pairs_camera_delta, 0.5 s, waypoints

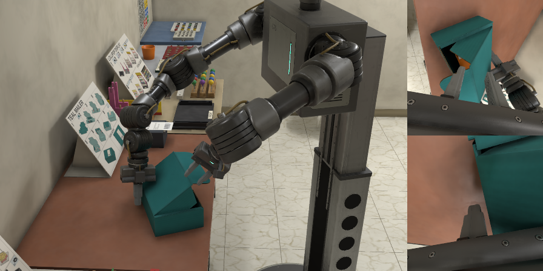R -221 220 1689, -3 98 19, 95 -3 30, 0. L -29 127 1549, -55 58 60, -81 -56 -20, 37. Camera 1006, -1 -89 -45

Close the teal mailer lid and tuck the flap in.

R: position x=-1 y=+2 z=+3 rotation rx=-0.4 ry=-0.1 rz=+0.6 | L: position x=+14 y=-41 z=+60 rotation rx=-2.0 ry=-8.1 rz=-16.0 grip=-23
